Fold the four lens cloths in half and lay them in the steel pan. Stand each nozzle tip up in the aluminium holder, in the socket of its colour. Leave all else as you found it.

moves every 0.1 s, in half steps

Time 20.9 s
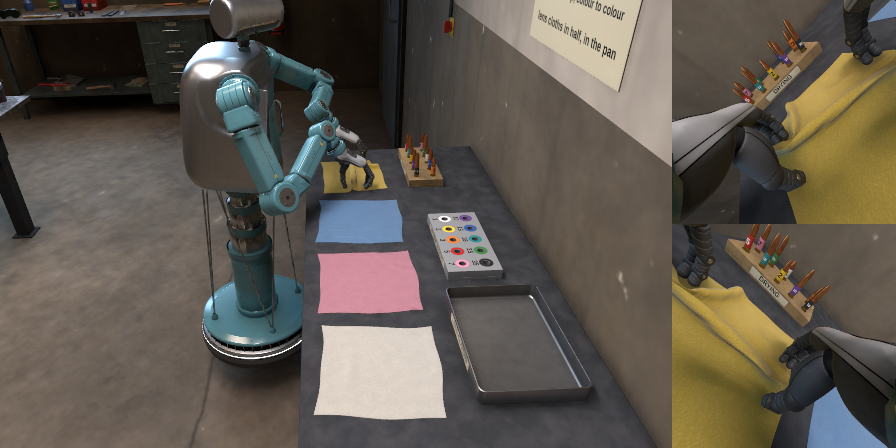C532 R510705650500600500600500503055t515512625i521581625m504582625e453685590 L507705697507600500400507497055t514488624i521418625m504418625e478655770

Rt500504499i500495500m500495500 Lt501494500i500505500m500505500
Rt500505500i500495500m500495500 Li500505500m500505500
Rt500504500i500495500m500495500 Li500505500m500505500
Rt500504500i500495500m500495500 Li500505500m500505500
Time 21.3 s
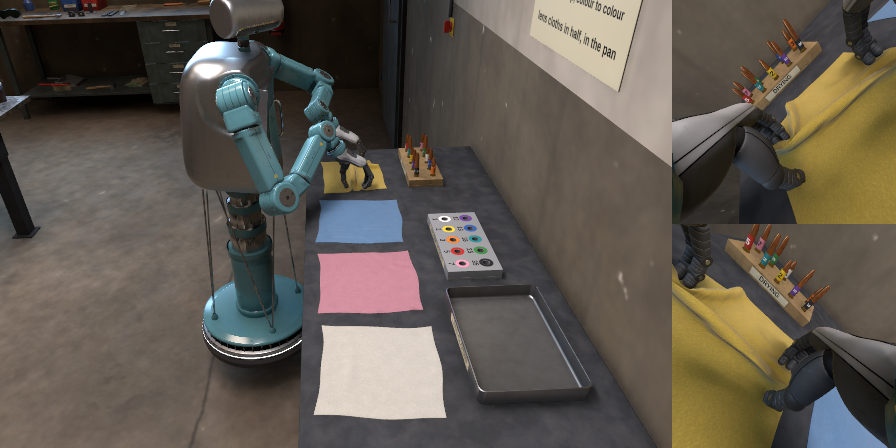C532 R510705650500600500600500503045t515517624i521575625m504579625e453685590 L507705697506600500400506497048t514487624i521424625m504425625e478655770

Rt500504500i500495500m500495500 Lt501495500i500504500m500505500
Ri500495500m500495500 Lt501500500i500504500m500505500
Rt500504500i500495500m500495500 Li500504500m500505500
Rt500504500i500495500m500495500 Li500504500m500505500
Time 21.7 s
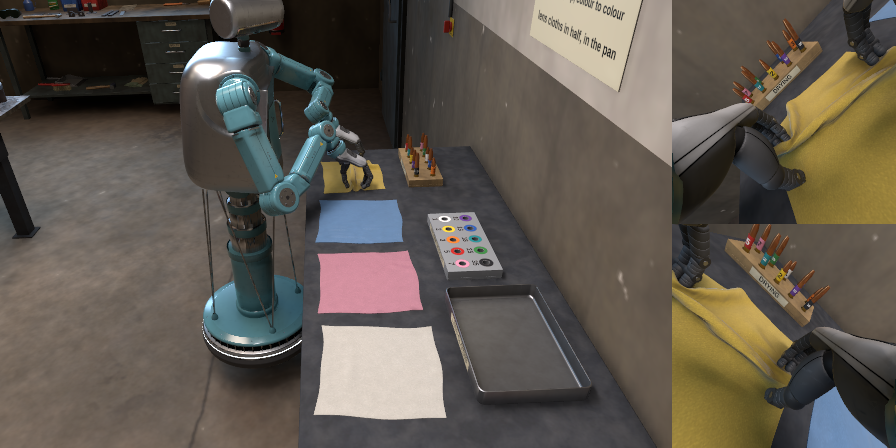C532 R510705650500600500600500503037t515521624i521570625m504574625e453685590 L507705697506600500400506497043t514488624i521429625m504431625e478655770

Rt500504500i500495500m500495500 Li500504500m500505500
Rt500504500i500495500m500495500 Li500504500m500505500
Rt500504500i500494500m500495500 Li500504500m500505500
Rt500504500i500494500m500495500 Li500504500m500505500
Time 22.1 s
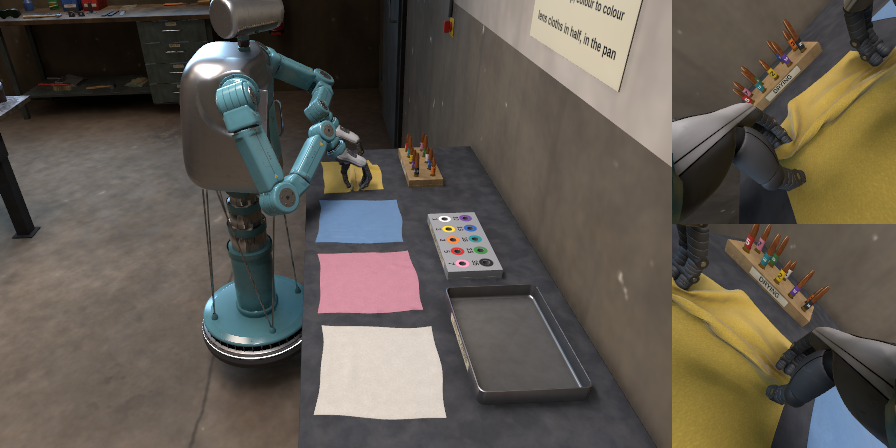C532 R510705650500600500600500503027t515525624i521565626m504569625e453685590 L507705697506600500400506497037t514488624i521434625m504437625e478655770

Rt500504500i500494500m500495500 Li500504500m500505500
Rt500504500i500494500m500495500 Li500504500m500505500
Rt500505500i500494500m500494500 Li500504500m500505500
Rt500505500i500494500m500494500 Li500504500m500505500
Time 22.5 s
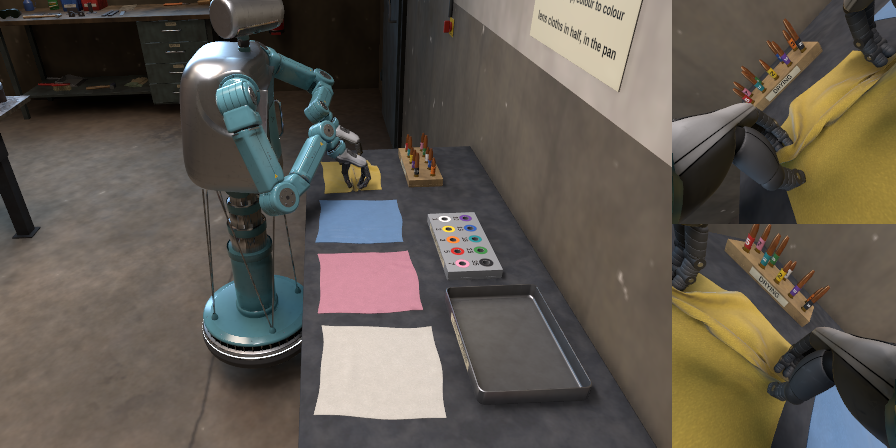C532 R510705650500600500600500503016t516530625i521559626m504563626e453685590 L507705697506600500400506497032t514488624i521439625m504443626e478655770

Rt499505500i500493500m500494500 Li500504500m500506499
Rt499505500i500492499m500494500 Li500504500m500506499
Rt500505500m500494500 Li500505500m500505500
Rt500505500i500497499m500494500 Li500505500m500504500
